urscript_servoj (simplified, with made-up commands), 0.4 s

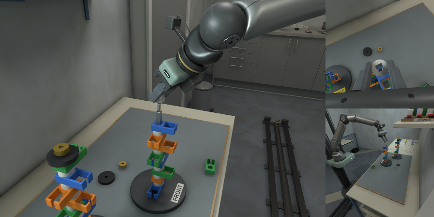R joints -38 30 -10 77 -33 53 70, 663 244 334, 59 -25 -77, -40 -92 0, 28. Torso joints 573. Base. Camera 496 734 566, 27 -84 -46, -95 -32 2
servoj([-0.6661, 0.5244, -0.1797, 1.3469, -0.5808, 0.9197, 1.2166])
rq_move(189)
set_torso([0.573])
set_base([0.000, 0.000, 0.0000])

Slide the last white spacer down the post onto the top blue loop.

servoj([-0.6829, 0.5406, -0.1967, 1.3958, -0.6091, 0.8668, 1.2666])
rq_move(255)
set_base([0.000, 0.000, 0.0001])
